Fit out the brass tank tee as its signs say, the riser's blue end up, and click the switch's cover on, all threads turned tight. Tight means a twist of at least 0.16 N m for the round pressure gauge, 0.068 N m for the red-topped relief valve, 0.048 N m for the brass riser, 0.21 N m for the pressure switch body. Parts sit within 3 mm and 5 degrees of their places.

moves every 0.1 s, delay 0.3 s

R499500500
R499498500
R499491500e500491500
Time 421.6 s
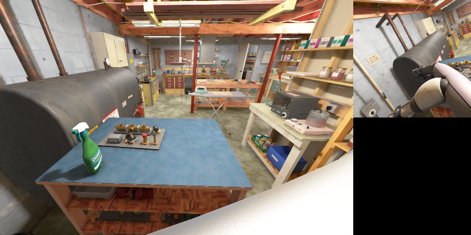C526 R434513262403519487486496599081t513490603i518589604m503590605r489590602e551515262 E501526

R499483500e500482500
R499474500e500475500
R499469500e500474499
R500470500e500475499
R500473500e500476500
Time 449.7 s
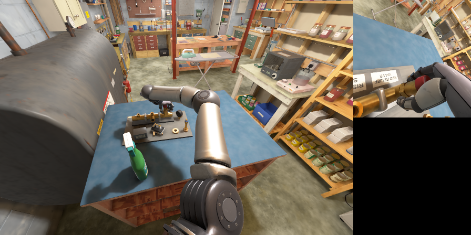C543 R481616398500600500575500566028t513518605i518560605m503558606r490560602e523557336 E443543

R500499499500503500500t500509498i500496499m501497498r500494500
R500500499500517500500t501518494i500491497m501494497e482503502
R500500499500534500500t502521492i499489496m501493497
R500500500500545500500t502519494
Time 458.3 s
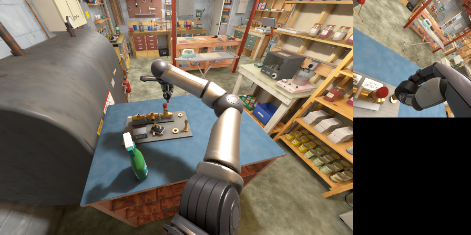C543 R479585397500600500520500598014t514524604i518551606m504550605r490549602e538555332 E443543

R439506489500480501500
R441514489500480501500
R450526491501480501500
R460537492501481501500
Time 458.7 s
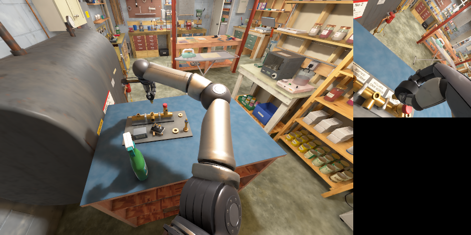C543 R457586393501600500495500600014t514524604i518551606m504550605r490549602e525548333 E443543

R476539495500484501500
R489534497500488501500e496514505
R498521499500493501500
hold
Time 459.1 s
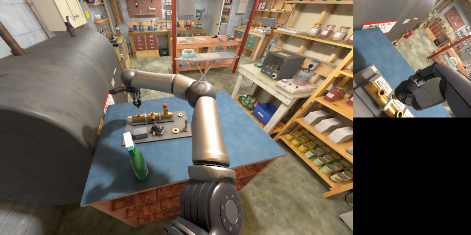C543 R441597391500600500472500596014t514524604i518551606m504550605r490549602e516549334 E443543

R501501499500499500500
hold
hold
R500501502t499520493i499488495
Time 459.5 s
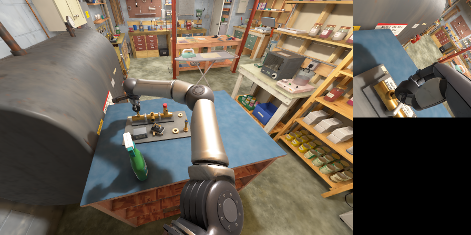C543 R440603390500600500466500594014t514524604i518551606m504550605r490549602e517552335 E443543

R498504504
R498506504
R499507502
R501506500
